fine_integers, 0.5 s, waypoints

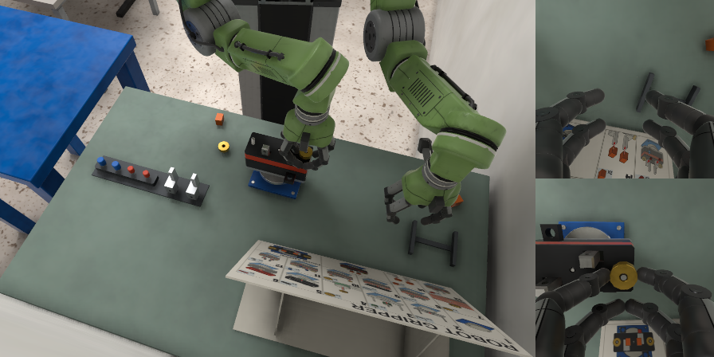R 349 51 932, 0 0 -100, 22 97 0, 26, tips 18 -21 147, 18 20 147, -18 7 143, -18 -7 143. L 455 263 910, 0 0 -100, 0 100 0, 42, tips 18 29 146, 18 -29 147, -18 -29 146, -18 29 146. Base. Camera 770 -7 1603, -48 -2 -88, -4 100 -1
34909,5068,93170,-3548,-31212,-34,2553,1814,-2140,14699,1842,2013,14708,-1842,699,14300,-1842,-717,14302,45533,26342,91036,24,31399,-22,4199,1849,2888,14631,1842,-2910,14663,-1842,-2883,14621,-1842,2882,14621,0,0,0

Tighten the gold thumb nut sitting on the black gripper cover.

34212,6895,93145,13944,-28139,-21,3855,1823,-2852,14658,1842,2553,14702,-1842,2238,14557,-1842,-2254,14559,45540,26360,91033,24,31385,-19,4227,1848,2913,14637,1842,-2921,14613,-1842,-2918,14627,-1842,2917,14628,12,-4,0
